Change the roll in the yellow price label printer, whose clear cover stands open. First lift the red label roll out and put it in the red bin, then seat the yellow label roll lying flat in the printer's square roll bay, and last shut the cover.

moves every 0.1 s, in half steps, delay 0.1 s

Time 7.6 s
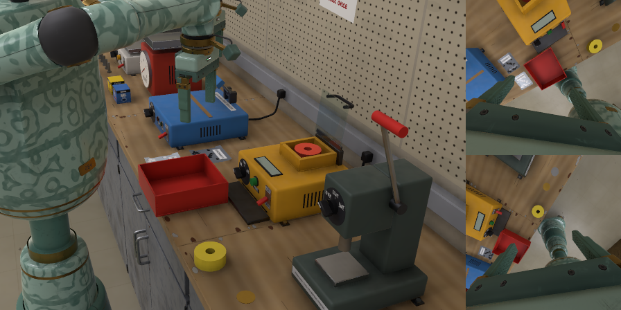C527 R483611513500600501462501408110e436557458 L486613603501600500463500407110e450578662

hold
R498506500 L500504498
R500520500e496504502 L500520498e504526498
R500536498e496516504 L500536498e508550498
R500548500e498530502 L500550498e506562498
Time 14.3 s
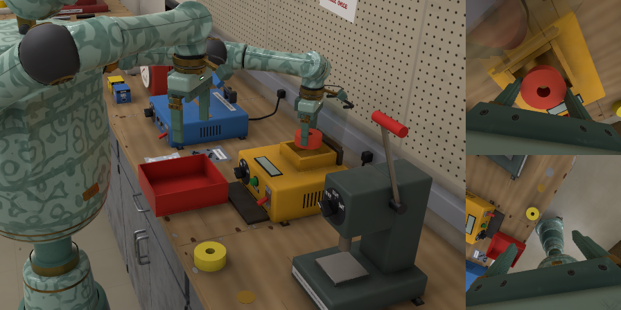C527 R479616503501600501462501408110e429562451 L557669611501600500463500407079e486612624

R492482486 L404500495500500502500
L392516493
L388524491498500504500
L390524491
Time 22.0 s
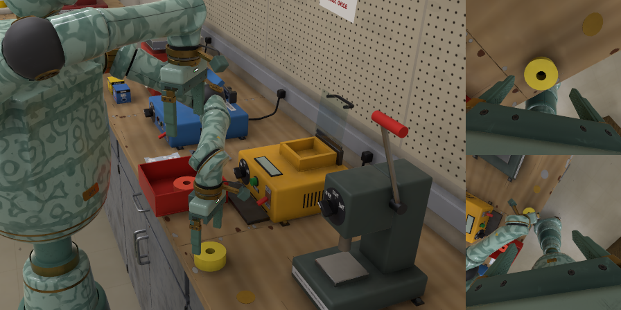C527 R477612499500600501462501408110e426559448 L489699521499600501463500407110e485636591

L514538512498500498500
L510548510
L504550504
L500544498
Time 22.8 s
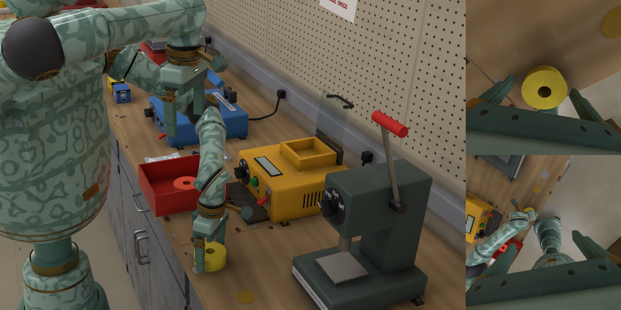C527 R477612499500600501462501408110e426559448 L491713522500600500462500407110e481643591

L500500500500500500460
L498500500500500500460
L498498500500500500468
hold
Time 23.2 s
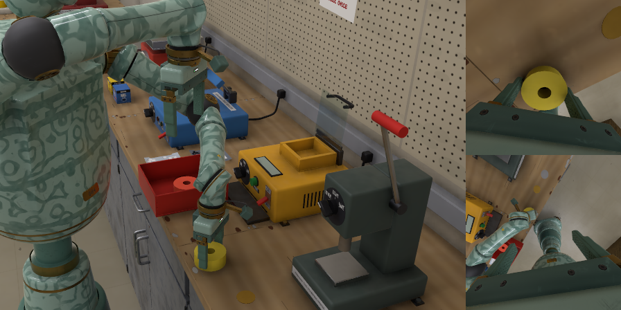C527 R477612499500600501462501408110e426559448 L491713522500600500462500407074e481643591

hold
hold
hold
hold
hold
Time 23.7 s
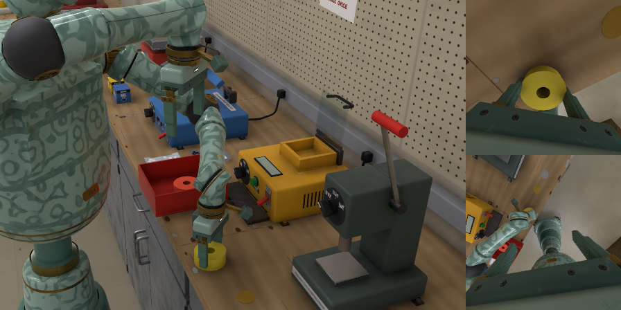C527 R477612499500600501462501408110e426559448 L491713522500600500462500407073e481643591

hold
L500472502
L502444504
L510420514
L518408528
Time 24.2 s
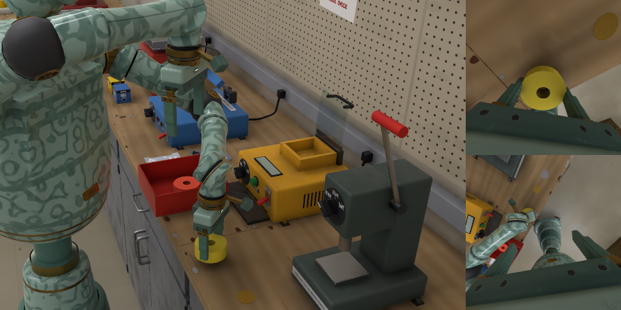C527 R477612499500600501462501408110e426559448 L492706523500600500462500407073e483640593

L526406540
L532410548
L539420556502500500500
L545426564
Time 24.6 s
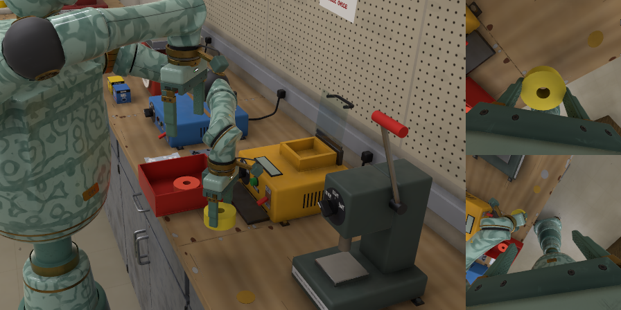C527 R477612499500600501462501408110e426560448 L498686531500600499463499407073e488629601

L549440572
L553456580
L557470583500500500500
L557478585
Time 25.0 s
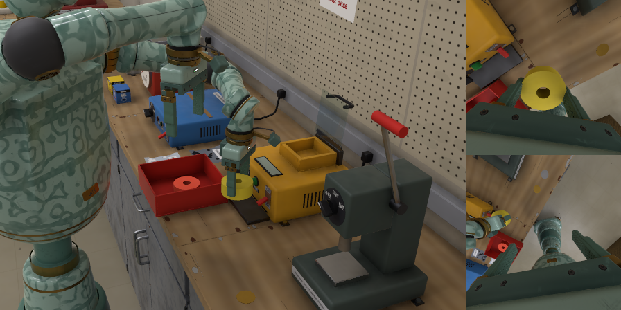C527 R477612499500600501462501408110e426560448 L509675547500600500463500407073e488620614

L557484585
L559484587
L557486587
L557484587
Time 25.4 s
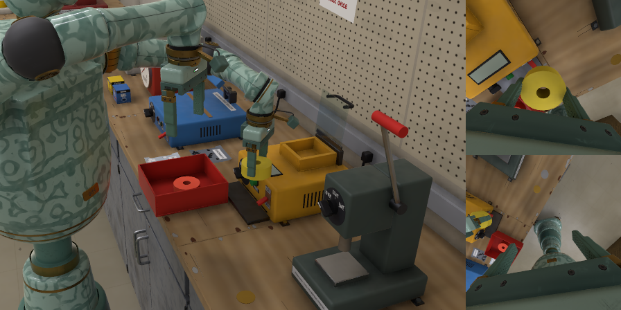C527 R477612499500600501462501408110e426560448 L521671566500600500463500407073e484617626

L557486585500500498500
L559484585
L557484587
L557484587
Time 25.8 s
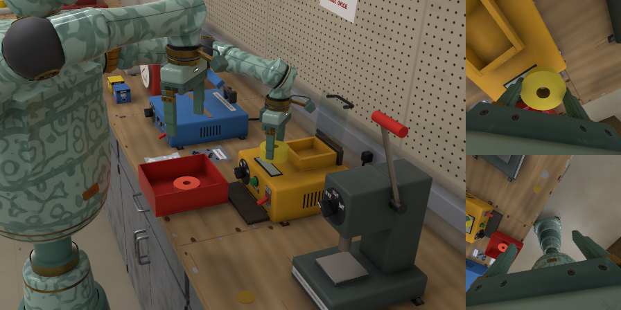C527 R477612499500600501462501408110e426559448 L533668585500600499462499407073e481615633

L559486585
L561488581
L567500573
L569510559
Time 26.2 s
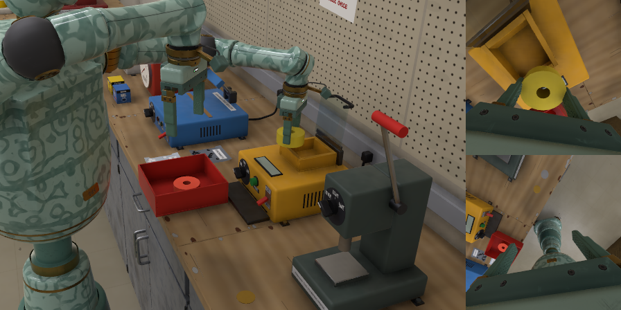C527 R477612499500600501462501408110e426559448 L546666603499600499462499407073e480613634

L554514537502500496500
L536512520
L518506508
hold
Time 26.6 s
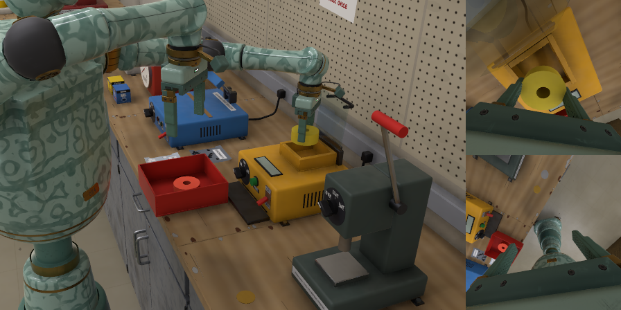C527 R477612499500600501462501408110e426559448 L556669611500600500462499407073e485614625

hold
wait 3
L498498498
hold
L498498498
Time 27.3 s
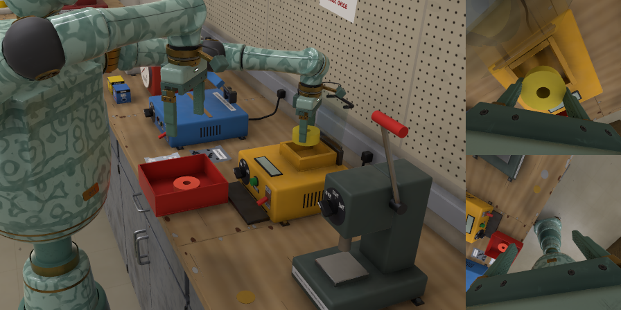C527 R477612499500600501462501408110e426559448 L556669611500600500462500407073e485614624

hold
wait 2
L506512502
L512528504500498500500
L510540502
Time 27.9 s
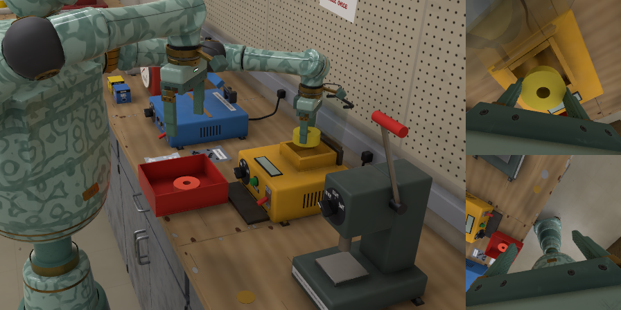C527 R477612499500600501462501408110e426559448 L557671611500600500462500407073e485614623

L504544500
L500542500
L498538500
L500528500
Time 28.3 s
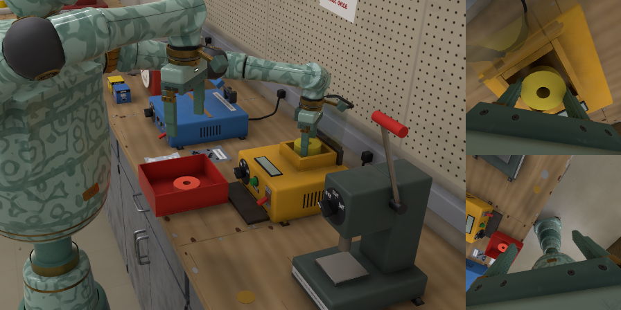C527 R477612499500600501462501408110e426559448 L558680611500600500463500407073e486618619

L500520500
L498510498
L498502500
hold
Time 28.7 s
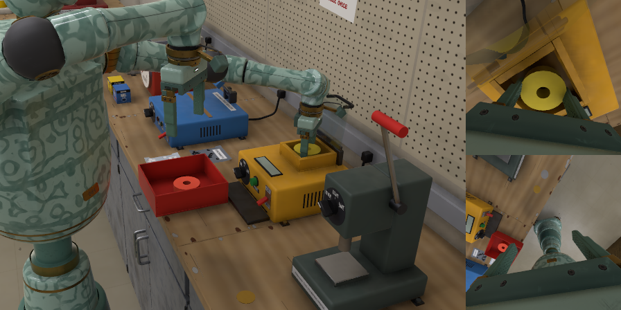C527 R477612499500600501462501408110e426559448 L558684611500600500463500407073e487620618

hold
L500498500
hold
hold
hold
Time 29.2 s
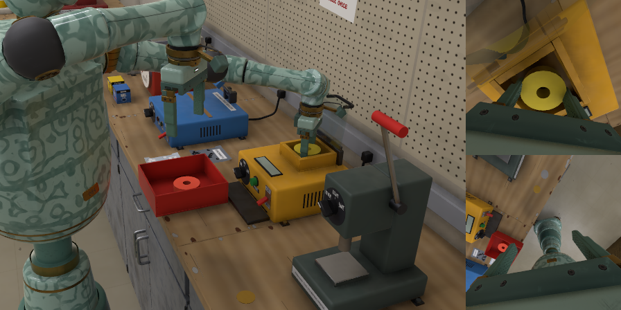C527 R477612499500600501462501408110e426560448 L558684611500600500463500407073e487620618

L498500500500500500516
hold
hold
L500498500
L500496500
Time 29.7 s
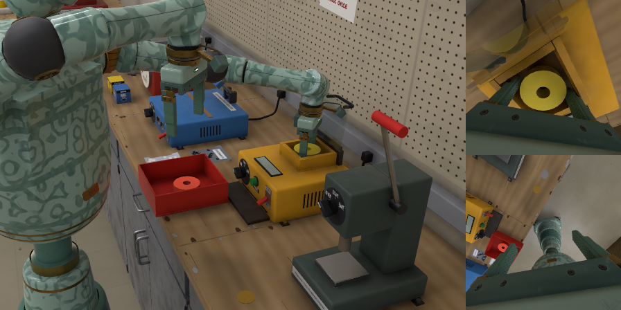C527 R477612499500600501462501408110e426559448 L558684611500600500463500407089e486620618

L500478500
L498454502
L498432502500502498500
L500418502502502494460
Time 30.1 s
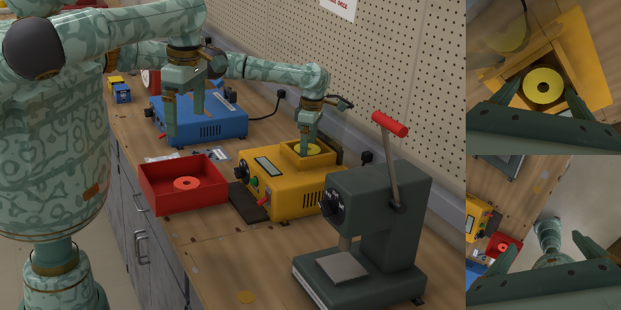C527 R477612499500600501462501408110e426559448 L558678611500600500463500407089e486618619

L504418502506500486460
L506426504510500476460
L506430506512500468460
L506432506514500468462
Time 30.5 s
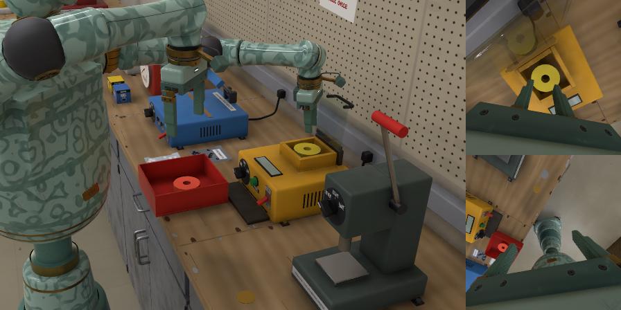C527 R477612499500600501462501408110e426559448 L559661612514599506463511408024e484613628

L510432508514500468500
L516434508514500466500
L528436512514500466500
L542438520514498466500
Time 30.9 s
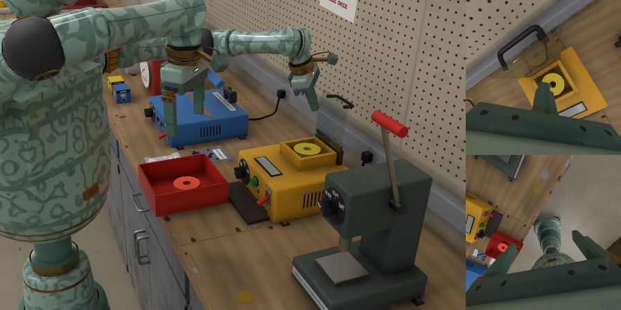C527 R477612499500600501462501408110e426559448 L562646614539591516468529410000e479610637

L560442525514500466500
L574450531514500468500
L576468531512500470500
L570488529510500474500
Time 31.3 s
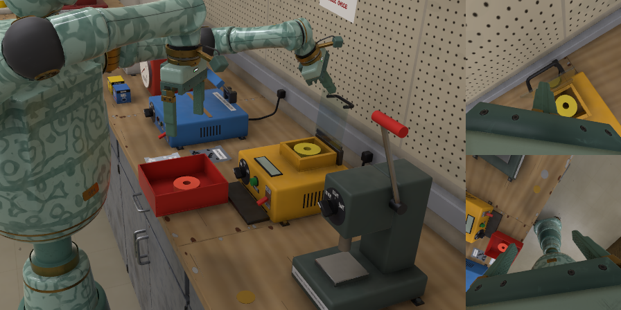C527 R477612499500600501462501408110e426559448 L576635619558578524477544413000e480608636

L560512525506500484500
L552532524e520504466
L540540518502500498500e518504468
L528534512
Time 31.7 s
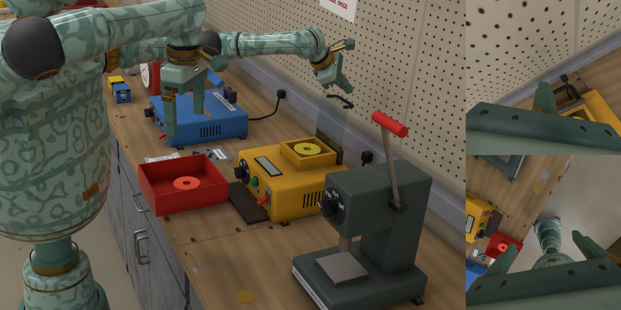C527 R477612499500600501462501408110e426559448 L588639625565571527481549415000e483609630

L502522500
L472512490
L452502482
L444496479
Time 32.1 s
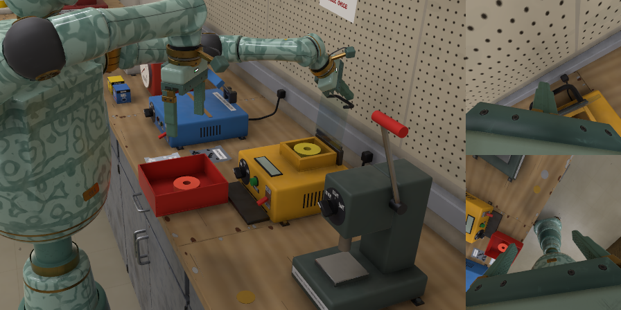C527 R477612499500600501462501408110e426559448 L587642624566570528482550415000e483611629

L432504473
L422516469
L418534469
L420550469498500506500
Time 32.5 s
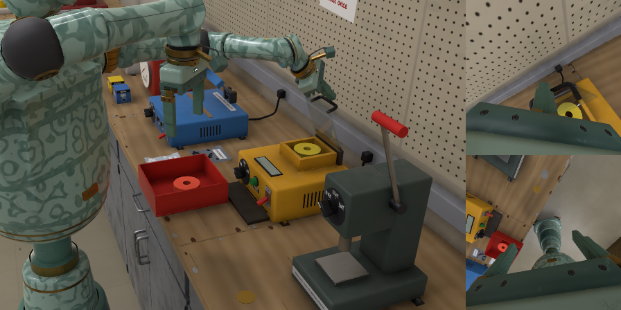C527 R477612499500600501462501408110e426560448 L572641618567569528483551416000e477611640

L428560473
L434562475
L444562479
L456558482
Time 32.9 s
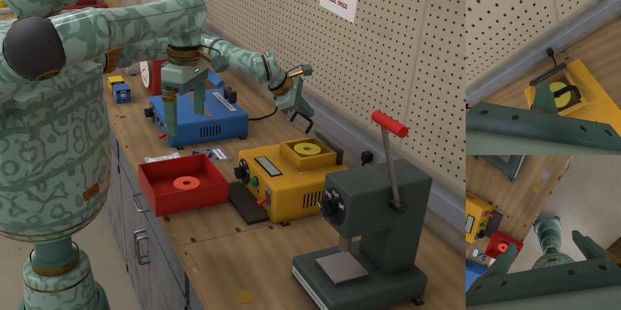C527 R477612499500600501462501408110e426560449 L557653612566570527482550415000e471613646

L470550488
L480542492
L488530494
L492522496
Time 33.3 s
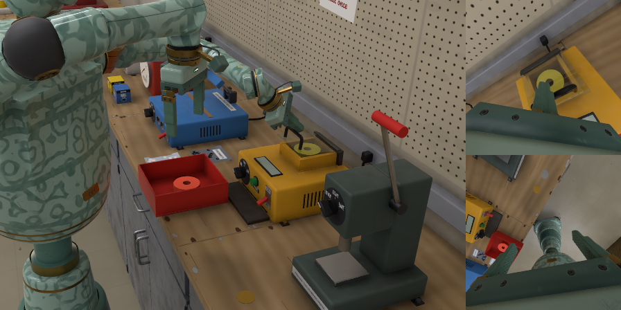C527 R477612499500600501462501408110e426559448 L552663609566570527482550415000e469616648

L494514498
L496512498
L496510498
L496508498
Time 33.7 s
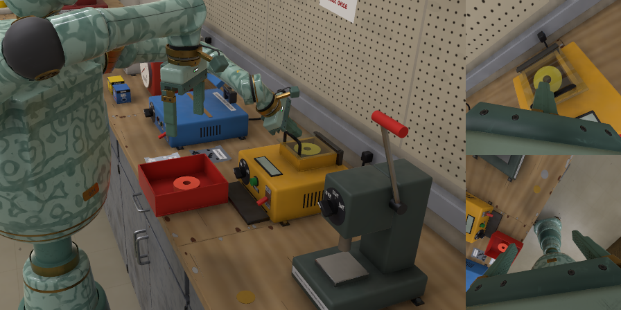C527 R477612499500600501462501408110e426559448 L551666609566570527482550415000e469617647

L496506500
L498506500
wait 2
L496480498500500502500e502486502
L490452496
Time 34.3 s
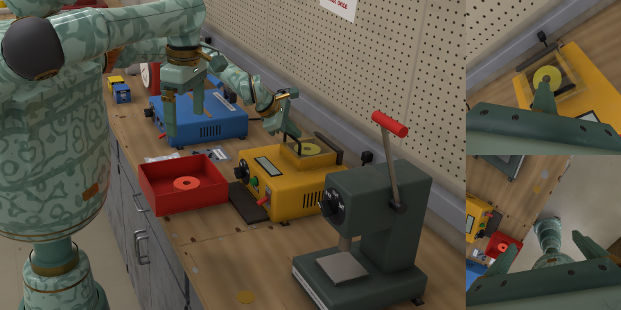C527 R477612499500600501462501408110e426560448 L551667609566570527482550415000e469617647

L480420492500500502500
L474406490
L466408488
L464420486502498502540
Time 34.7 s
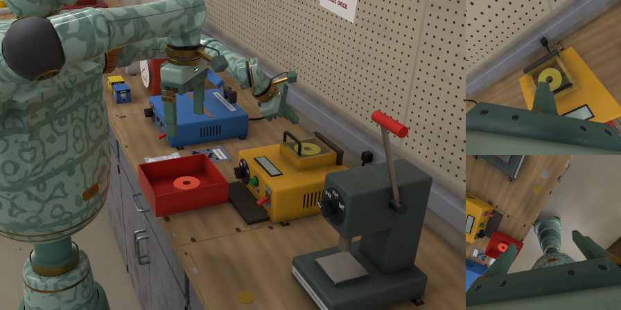C527 R477612499500600501462501408110e426560449 L547652607565571527481550415000e468612649

L470438488502498502540
L480458492500500500540
L488478496500500500540
L496492500500500500540
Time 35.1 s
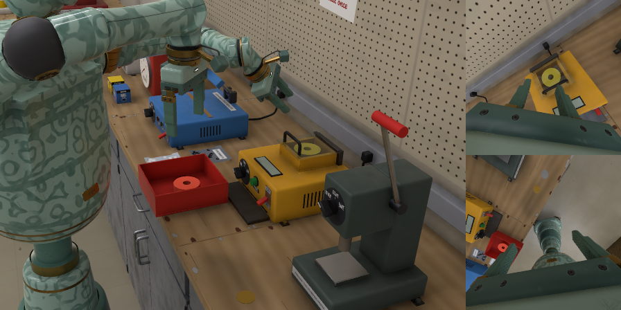C527 R477612499500600501462501408110e426560448 L541639604565571527481550415049e468609650

L500500500500500500532
L500500500
hold
hold
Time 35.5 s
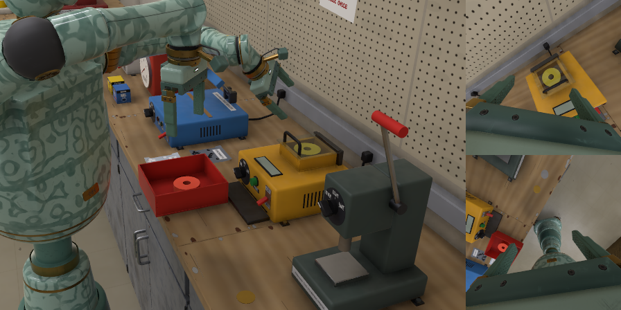C527 R477612499500600501462501408110e426560448 L541639604565571528481550415110e468608650

hold
hold
hold
hold
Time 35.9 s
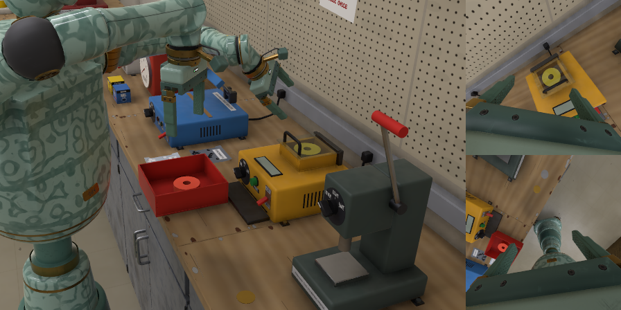C527 R477612499500600501462501408110e426560448 L541639604565571528481550415110e468608650

hold
hold
hold
hold
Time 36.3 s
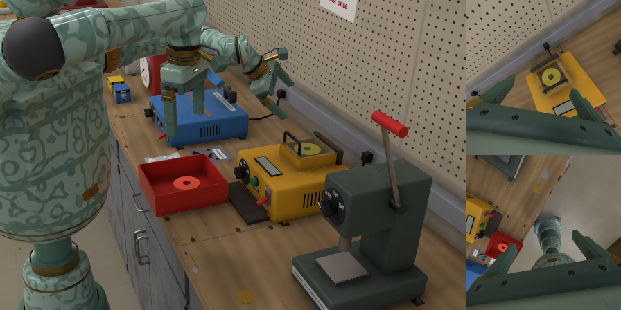C527 R477612499500600501462501408110e426560448 L541639604565571528481550415110e468608650

done
